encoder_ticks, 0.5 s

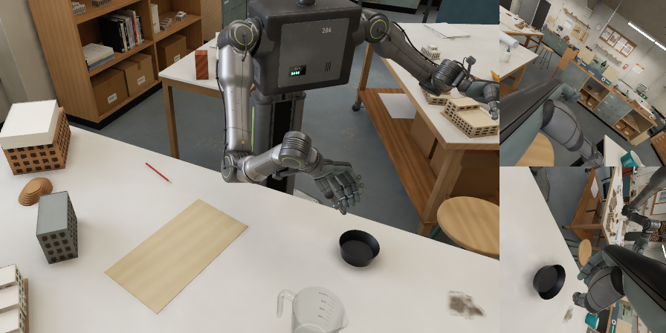R joints 36 15 103 -115 105 73, 656 -131 183, 61 34 -72, -63 76 -18, 27, tips 18 33 148, 25 78 149, 5 78 149, -15 78 145, -33 80 130. L joints 6 54 140 -3 -90 134, 578 509 325, 93 -10 -35, -12 -99 -3, 114, tips 18 13 147, 25 -124 148, 5 -124 149, -15 -125 145, -33 -123 122. Torso joints 753. Camera 1328 -677 941, -74 28 -61, 34 94 2
2457,2217,3219,741,3244,2881,27,18,33,148,25,78,149,5,78,149,-15,78,145,-33,80,130,2112,2667,3646,2018,1029,3578,114,18,13,147,25,-124,148,5,-124,149,-15,-125,145,-33,-123,122,753

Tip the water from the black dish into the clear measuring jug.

2447,2024,3177,475,3299,2893,27,18,33,148,25,78,150,5,78,149,-15,78,145,-33,80,130,2112,2666,3647,2017,1028,3576,114,18,13,147,25,-124,148,5,-124,149,-15,-125,145,-33,-123,122,753
